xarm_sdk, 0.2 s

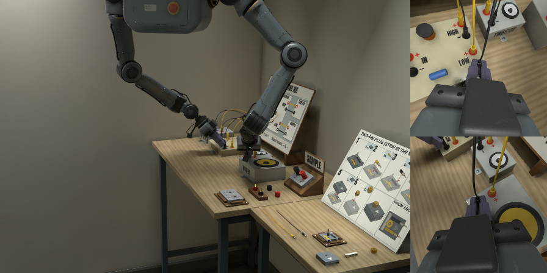R 116 -298 902, 68 24 -70, 33 -94 0, 10. L 305 -123 879, 11 -71 -70, -99 -16 1, 10. Base. Camera -1920 -855 1580, 90 33 -27, 35 -94 0
right.set_servo_cartesian([116.3, -298.3, 901.7, -179.8, -45.8, 19.0])
right.set_gripper_position(95)
left.set_servo_cartesian([304.7, -122.5, 878.8, 179.4, -45.5, -80.6])
left.set_gripper_position(87)
base.move(0.0, 0.0, 0.0)

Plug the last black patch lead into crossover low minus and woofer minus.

right.set_servo_cartesian([113.3, -298.3, 897.9, -179.9, -44.6, 19.1])
right.set_gripper_position(3)
left.set_servo_cartesian([302.8, -117.3, 870.9, 179.6, -44.0, -80.4])
left.set_gripper_position(4)
base.move(0.0, -0.1, 0.0)
